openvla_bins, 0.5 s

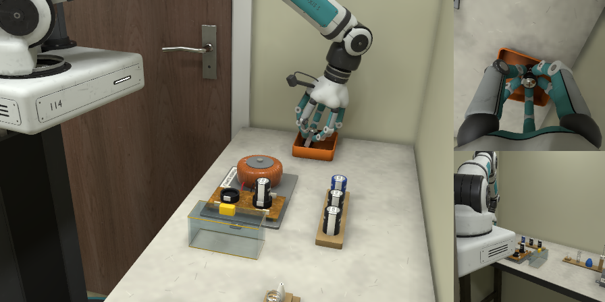R 215 -48 1146, -28 83 48, 75 -12 65, 29, tips 0 -21 146, 20 -6 146, 13 19 146, -14 18 145, -21 -7 146. Base. Camera 473, 0 -91 -41

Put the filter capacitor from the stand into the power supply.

133 114 120 127 128 127 85 128 119 128 137 125 128 133 135 128 123 135 129 120 125 128 128 128 128
